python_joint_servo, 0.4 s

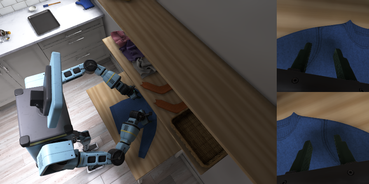R joints 70 18 -60 75 27 -73 50, 646 -124 870, 54 -1 -84, -3 -100 -1, 44. L joints 102 16 -117 71 -121 47 -106, 656 114 868, 54 -1 -84, -3 -100 -1, 44. Torso joints 478. Base. Camera 366 -587 2236, 19 46 -87, 91 -40 -1
right.servo_j([1.214, 0.306, -1.042, 1.310, 0.476, -1.277, 0.878])
right.gripper.move(0.044)
left.servo_j([1.789, 0.288, -2.038, 1.246, -2.108, 0.828, -1.853])
left.gripper.move(0.044)
torso.move(0.478)
base.move(0.000, 0.000, 0.000)

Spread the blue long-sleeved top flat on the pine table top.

right.servo_j([1.240, 0.231, -1.040, 1.101, 0.481, -1.161, 0.812])
left.servo_j([1.722, 0.213, -2.025, 1.029, -2.032, 0.758, -1.991])
